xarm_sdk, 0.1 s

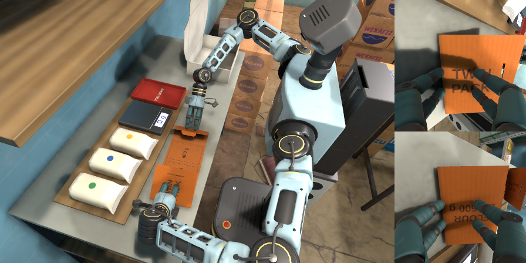R 412 -14 858, -5 70 -71, -5 71 71, 44, tips 19 -32 132, 19 28 132, -19 28 131, -19 -32 132. L 390 320 858, 5 -71 -70, 5 -70 71, 45, tips 19 28 131, 19 -33 132, -19 -33 132, -19 28 131. Base. Camera 242 656 1636, 14 -63 -76, -96 -28 6
right.set_servo_cartesian([411.9, -13.5, 858.4, 135.1, 0.0, -176.3])
right.set_gripper_position(336)
right.move_thumb(18.6, -32.0, 131.8)
right.move_index(18.6, 28.3, 131.5)
right.move_middle(-18.6, 28.1, 130.7)
right.move_ring(-18.6, -32.1, 131.9)
left.set_servo_cartesian([390.0, 320.2, 858.0, 134.6, -0.2, 3.9])
left.set_gripper_position(341)
left.move_thumb(18.6, 28.0, 130.7)
left.move_index(18.6, -33.1, 131.7)
left.move_middle(-18.6, -32.9, 131.7)
left.move_ring(-18.6, 27.7, 130.8)
base.move(0.0, 0.0, 0.0)

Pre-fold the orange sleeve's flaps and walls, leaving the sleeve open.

right.set_servo_cartesian([410.4, -5.5, 881.1, 134.4, 0.1, -176.3])
right.set_gripper_position(303)
right.move_thumb(18.5, -27.8, 130.9)
right.move_index(18.6, 28.4, 131.7)
right.move_middle(-18.6, 28.4, 130.7)
right.move_ring(-18.6, -27.0, 131.4)
left.set_servo_cartesian([390.4, 312.1, 880.6, 133.9, -0.2, 3.8])
left.set_gripper_position(229)
left.move_thumb(18.6, 28.2, 130.7)
left.move_index(18.6, -26.9, 131.7)
left.move_middle(-18.6, -28.2, 131.6)
left.move_ring(-18.6, 28.4, 131.0)
base.move(0.2, 0.0, 0.0)
